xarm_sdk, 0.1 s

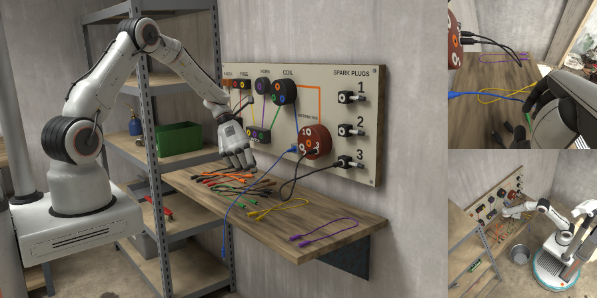R 670 73 865, 39 -10 -91, -51 -85 -12, 15, tips 24 41 154, 24 93 156, 9 62 105, -14 57 93, -30 56 85. Base. Camera -118 -1049 1315, 49 83 -26, 85 -52 -7
arm.set_servo_cartesian([669.6, 73.1, 865.0, -172.2, -22.6, -34.1])
arm.set_gripper_position(95)
arm.move_thumb(24.2, 40.7, 154.3)
arm.move_index(24.3, 92.8, 156.4)
arm.move_middle(9.1, 61.7, 105.5)
arm.move_ring(-13.9, 56.9, 93.4)
arm.move_little(-30.1, 55.7, 84.6)
base.move(0.0, 0.0, 0.0)

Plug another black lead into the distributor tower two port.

arm.set_servo_cartesian([669.7, 72.9, 818.7, -174.8, -24.1, -36.6])
arm.move_index(24.2, 92.4, 156.3)
arm.move_middle(9.0, 62.0, 105.1)
arm.move_ring(-13.9, 56.8, 92.9)
arm.move_little(-30.1, 55.6, 84.1)
base.move(0.3, 0.0, 0.0)
